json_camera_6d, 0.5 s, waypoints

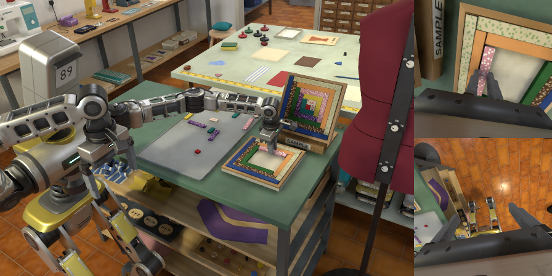R -221 96 886, 8 82 56, -57 50 -65, 110. L 263 46 1485, 15 76 63, -55 60 -58, 18. Base. Camera 927, -8 -82 -56
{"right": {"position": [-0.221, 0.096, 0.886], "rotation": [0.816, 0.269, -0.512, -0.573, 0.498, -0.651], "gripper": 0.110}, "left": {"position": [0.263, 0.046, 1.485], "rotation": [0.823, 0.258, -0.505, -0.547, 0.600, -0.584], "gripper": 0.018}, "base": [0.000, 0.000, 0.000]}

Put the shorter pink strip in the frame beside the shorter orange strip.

{"right": {"position": [-0.222, 0.096, 0.886], "rotation": [0.816, 0.269, -0.512, -0.573, 0.498, -0.651], "gripper": 0.110}, "left": {"position": [0.265, 0.045, 1.486], "rotation": [0.823, 0.258, -0.506, -0.547, 0.600, -0.584], "gripper": 0.029}, "base": [0.000, 0.000, 0.000]}
